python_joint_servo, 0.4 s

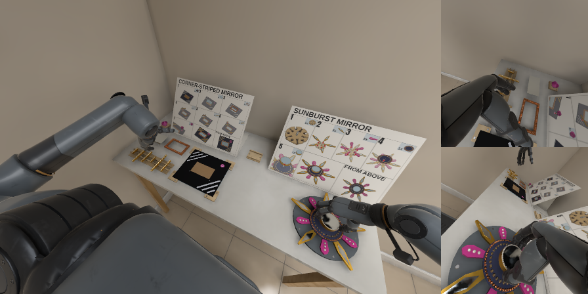R joints 31 77 -50 122 94 -47 -40, 459 -185 51, 0 -1 -100, 19 98 -1, 51, tips 15 8 124, 26 76 125, 6 77 124, -14 43 56. L joints -41 63 40 127 -135 88 -28, 375 510 164, 70 7 -71, 53 -72 45, 96, tips 17 13 122, 29 -106 123, 6 -107 125, -18 -107 121. Torso joints 638. Base. Camera 117 43 612, 57 36 -74, 54 -84 0
right.servo_j([0.543, 1.342, -0.876, 2.126, 1.640, -0.822, -0.690])
right.gripper.move(0.051)
right.move_thumb(0.015, 0.008, 0.124)
right.move_index(0.026, 0.076, 0.125)
right.move_middle(0.006, 0.077, 0.124)
right.move_ring(-0.014, 0.043, 0.056)
left.servo_j([-0.721, 1.101, 0.704, 2.224, -2.356, 1.533, -0.482])
left.gripper.move(0.096)
left.move_thumb(0.017, 0.013, 0.122)
left.move_index(0.029, -0.106, 0.123)
left.move_middle(0.006, -0.107, 0.125)
left.move_ring(-0.018, -0.107, 0.121)
torso.move(0.638)
base.move(0.000, 0.000, 0.000)

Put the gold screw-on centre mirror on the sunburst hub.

right.servo_j([0.275, 1.347, -0.837, 2.306, 0.722, -0.727, 0.512])
right.gripper.move(0.036)
right.move_thumb(0.019, 0.021, 0.123)
right.move_index(0.026, 0.067, 0.124)
right.move_middle(0.006, 0.068, 0.122)
right.move_ring(-0.013, 0.043, 0.056)
left.servo_j([-0.725, 1.098, 0.709, 2.227, -2.356, 1.533, -0.482])
left.move_index(0.029, -0.106, 0.124)
base.move(0.000, 0.000, -0.001)
